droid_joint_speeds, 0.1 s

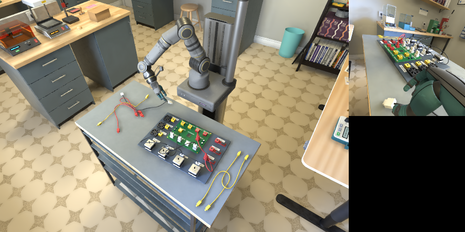R joints 12 16 -28 123 50 77 -99, 330 -59 914, -34 39 -86, 76 65 0, 20, tips 13 17 104, 13 62 105, 6 36 62. Torso joints 508. Base. Camera 1007 602 1758, -51 -45 -73, -62 78 -5

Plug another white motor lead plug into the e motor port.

[0.01, 0.11, 0.05, 0.20, 0.13, -0.19, -0.24, 0.76, 0.000, 0.000, 0.000, 0.000, 0.000, 0.000, 0.000, 0.000, 0.000, 0.000, 0.000, 0.000, 0.00]
